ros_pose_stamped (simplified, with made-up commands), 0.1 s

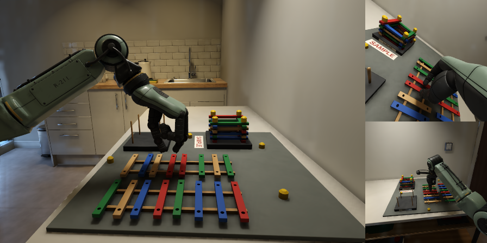R 582 178 70, -1 0 -100, 99 -14 0, 4, tips 20 39 148, 21 72 149, 8 53 90, -13 49 79. Base. Camera 605 -366 284, 2 96 -26, 100 -3 -2
pose: {position: {x: 0.5824, y: 0.1777, z: 0.0702}, orientation: {x: -0.755, y: -0.655, z: 0.003, w: 0.000}}
gripper: {position: 0.0044}
thumb: {thumb_x: 0.0196, thumb_y: 0.0389, thumb_z: 0.1481}
index: {index_x: 0.0213, index_y: 0.0721, index_z: 0.1494}
middle: {middle_x: 0.0076, middle_y: 0.0526, middle_z: 0.0895}
ring: {ring_x: -0.0134, ring_y: 0.0487, ring_z: 0.0793}
base: {forward: 0.0000, left: 0.0000, turn_left: 0.000}

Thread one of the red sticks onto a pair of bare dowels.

pose: {position: {x: 0.5820, y: 0.1787, z: 0.0631}, orientation: {x: -0.755, y: -0.656, z: -0.001, w: 0.000}}
gripper: {position: 0.0063}
thumb: {thumb_x: 0.0197, thumb_y: 0.0382, thumb_z: 0.1488}
index: {index_x: 0.0210, index_y: 0.0746, index_z: 0.1500}
middle: {middle_x: 0.0081, middle_y: 0.0525, middle_z: 0.0903}
ring: {ring_x: -0.0134, ring_y: 0.0482, ring_z: 0.0801}
base: {forward: -0.0002, left: 0.0000, turn_left: 0.000}
